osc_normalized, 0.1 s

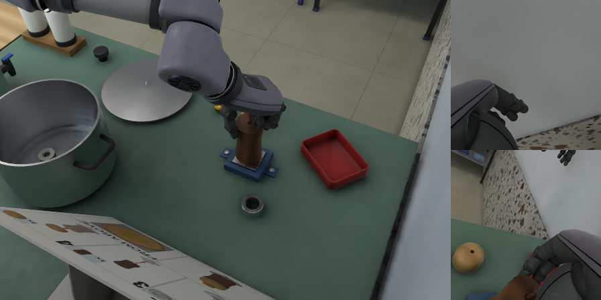R 371 -319 106, 0 0 -100, 81 59 0, 42, tips 14 16 124, 23 74 125, 5 73 125, -11 40 61, -27 37 56. L 637 -18 204, 0 0 -100, -100 0 0, 96, tips 15 12 123, 26 -105 124, 5 -106 125, -16 -106 122, -40 -102 103. Base. Camera 411 -810 644, -11 62 -78, 99 15 -2

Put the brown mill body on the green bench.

[0.001, 0.001, 0.076, 0.000, 0.000, 0.000, 0.43, 0.000, 0.000, 0.000, 0.000, 0.000, 0.000, 0.000, 0.000, 0.000, 0.000, 0.000, 0.000, 0.000, 0.000, 0.000, 0.000, 0.000, 0.000, 0.000, 0.000, 0.000, -1.00, 0.000, 0.000, 0.000, 0.000, 0.000, 0.000, 0.000, 0.000, 0.000, 0.000, 0.000, 0.000, 0.000, 0.000, 0.000, 0.000, 0.000, 0.000]
